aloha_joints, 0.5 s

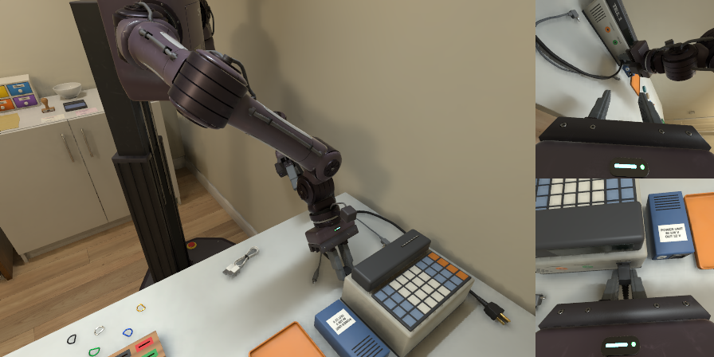R joints 82 56 -123 90 -49 -40 -3, 506 -442 45, 34 -47 -82, -81 -59 0, 18. L joints 10 5 -44 85 -35 -11 -110, 414 -219 114, 23 -92 -31, -40 -38 84, 48. Torso joints 789. Camera 351 -916 617, -3 83 -55, 100 2 -2
[0.177, 0.093, -0.771, 1.481, -0.609, -0.183, -1.922, 0.44, 1.439, 0.983, -2.149, 1.575, -0.853, -0.690, -0.055, 0.16, 0.789]

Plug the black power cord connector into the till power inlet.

[0.180, 0.092, -0.771, 1.478, -0.610, -0.183, -1.922, 0.44, 1.460, 1.004, -2.134, 1.631, -0.905, -0.709, -0.026, 0.44, 0.790]
